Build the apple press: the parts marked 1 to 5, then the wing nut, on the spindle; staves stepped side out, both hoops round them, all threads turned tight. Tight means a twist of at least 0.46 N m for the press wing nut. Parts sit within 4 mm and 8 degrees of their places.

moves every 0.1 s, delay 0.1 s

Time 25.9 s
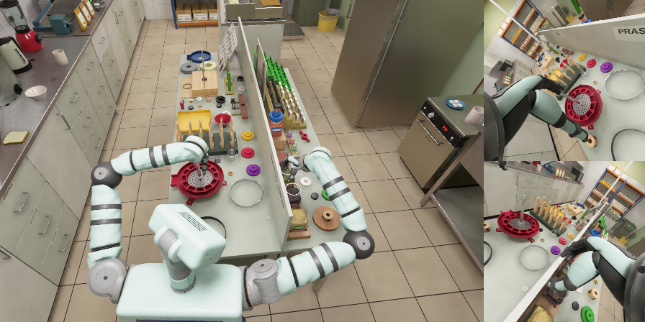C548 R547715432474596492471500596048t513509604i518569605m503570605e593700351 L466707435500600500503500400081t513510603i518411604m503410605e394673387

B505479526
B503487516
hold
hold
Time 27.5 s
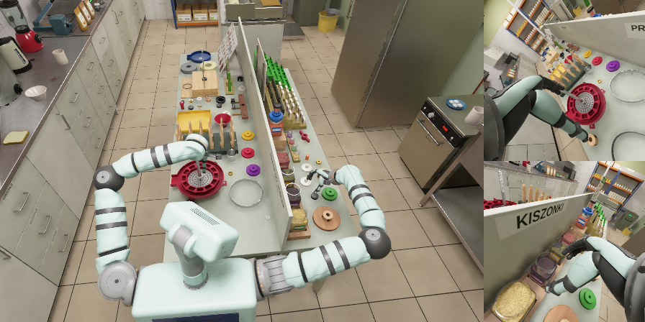C548 R581743434460591491480500598062t513502604i518577605m503576605e600693343 L465707437500600500508500400081t513510603i518411604m503410605e397673385

R514511496500502502500
R516514496499502502500e505518502
R525522494499504503500e509533498
R536531491500506505500e511545496
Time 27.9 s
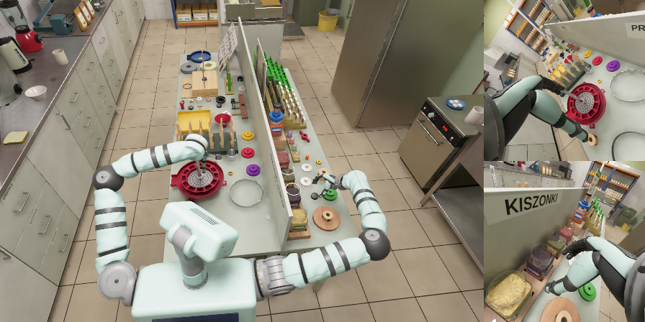C548 R589750433456589492484501599062t513502604i518577605m503576605e602699343 L464707436500600500508500400081t513510603i518411604m503410605e397673385

R539536491500506506500e509554497
R537537492500506505500e504555500
R534537493500506504500e499556505
R530538494499505504500e493554511
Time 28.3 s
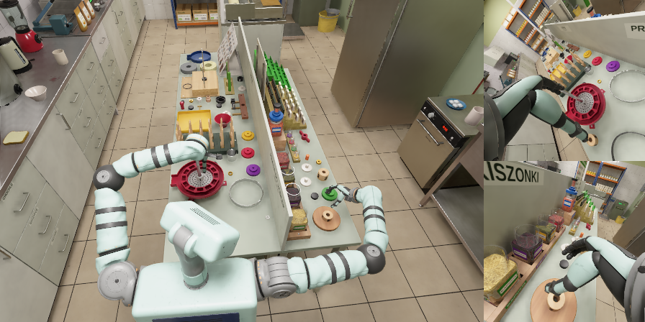C548 R606767430447585497493499600062t513502604i518577605m503576605e604723342 L465707436500600500508500400081t513510603i518411604m503410605e397673385

R525540495499504503500e489549517
R518538496500503503500e487538518
R507529497500502502500
R499518498
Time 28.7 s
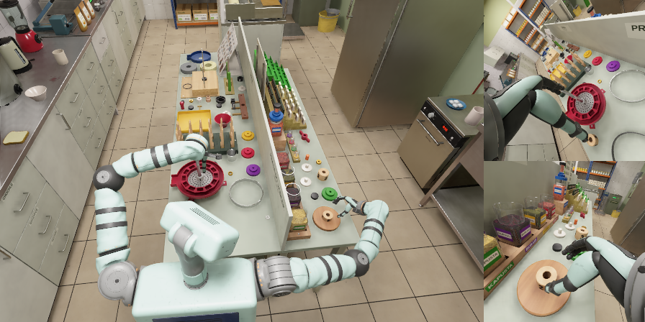C548 R615783429442582499498500600062t513502604i518577605m503576605e600739347 L465707437500600500508500400081t513510603i518411604m503410605e397673385

R497507499
hold
hold
R499498499500501500500
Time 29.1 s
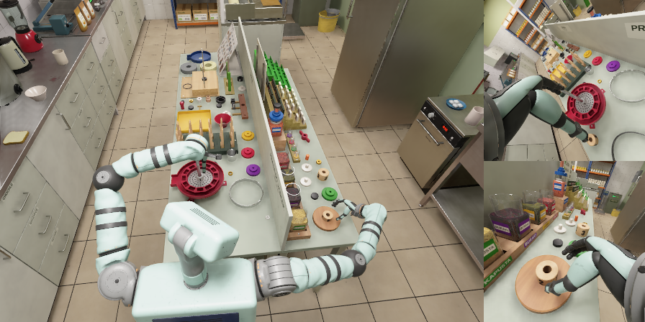C548 R614786429443582499498500600062t513502604i518577605m503576605e599740348 L464707436500600500508500400081t513510603i518411604m503410605e397673385

R499498499
hold
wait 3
R498497499
hold
